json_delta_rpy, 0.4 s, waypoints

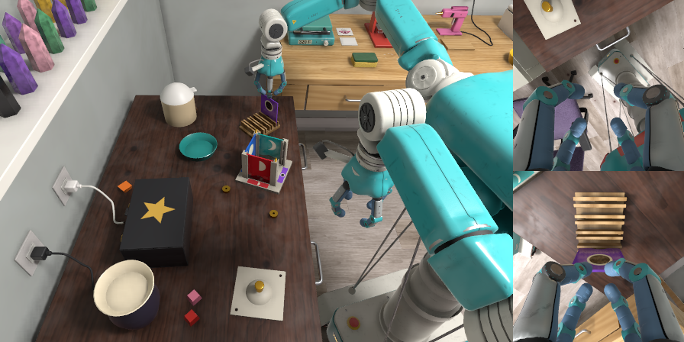R 332 -615 133, 0 0 -100, -35 -94 0, 24, tips 0 -19 123, 18 0 124, 0 19 123, -19 0 123. L 358 -41 262, 0 1 -100, 0 -100 -1, 47, tips 0 31 123, 29 0 123, 0 -29 123, -29 0 123. Camera 650 272 775, -20 -65 -73, -96 29 1

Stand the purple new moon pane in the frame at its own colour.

{"right": {"position": {"x": -1.0, "y": -1.9, "z": -0.5}, "rotation": {"roll": -0.2, "pitch": 0.2, "yaw": 0.0}, "thumb": {"thumb_x": 0.0, "thumb_y": 0.3, "thumb_z": -0.8}, "index": {"index_x": -0.7, "index_y": 0.0, "index_z": -0.7}, "middle": {"middle_x": 0.0, "middle_y": -0.6, "middle_z": -0.4}, "ring": {"ring_x": -0.1, "ring_y": 0.0, "ring_z": 0.0}}, "left": {"position": {"x": 0.3, "y": 0.0, "z": -0.1}, "rotation": {"roll": -0.4, "pitch": 0.2, "yaw": 0.0}, "grip": 0.39, "thumb": {"thumb_x": 0.0, "thumb_y": -0.2, "thumb_z": -0.2}, "index": {"index_x": 2.1, "index_y": 0.0, "index_z": 0.4}, "middle": {"middle_x": 0.0, "middle_y": -2.1, "middle_z": 0.4}, "ring": {"ring_x": -2.1, "ring_y": 0.0, "ring_z": 0.4}}}
